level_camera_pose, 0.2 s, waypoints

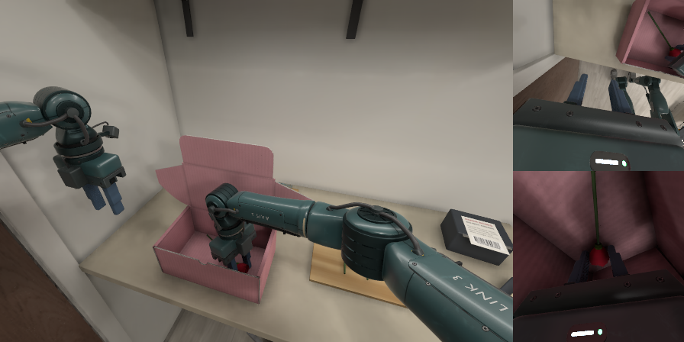R -39 526 350, 17 97 -16, 62 2 78, 35. L -316 321 362, 0 100 -1, 95 0 -30, 40. Base. Camera 549, 0 54 84, 100 0 0
R490632338517597484562502578035 L421580341500600499595500470040 B500500500

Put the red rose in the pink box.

R491630338518597486558500581032
